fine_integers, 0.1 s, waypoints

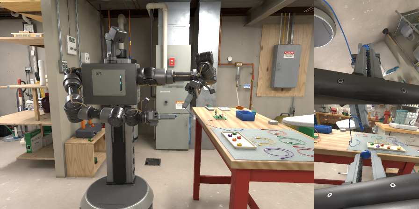R 412 403 928, 2 100 2, 94 -3 34, 19. L 396 466 985, 30 -49 -82, 86 -23 45, 5. Camera 1358 374 1144, -99 -5 -16, -5 100 0
41173,40328,92823,-10323,-14359,-14852,1863,39582,46595,98466,20823,14391,-422,482

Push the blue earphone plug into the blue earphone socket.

41221,40303,92816,-10316,-14326,-14806,0,39272,43082,98484,19150,16110,-2041,17
